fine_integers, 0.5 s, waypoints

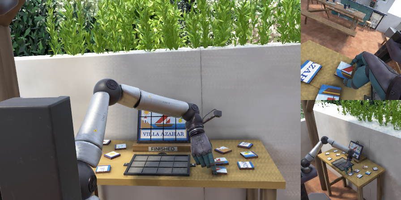R 400 -391 17, -1 -34 -94, -100 -2 2, 32, tips 15 12 124, 15 75 125, 6 44 71, -10 40 63, -21 39 56. Base. Camera -634 -350 500, 96 17 -20, 16 -98 -6
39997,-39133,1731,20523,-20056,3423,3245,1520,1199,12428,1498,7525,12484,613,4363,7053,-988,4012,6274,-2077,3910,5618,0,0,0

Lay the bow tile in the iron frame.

40753,-36060,5287,24589,-15333,3378,1745,1629,3622,12028,1733,5415,12087,615,4368,6503,-976,4055,5750,-2061,3979,5275,-2,1,1
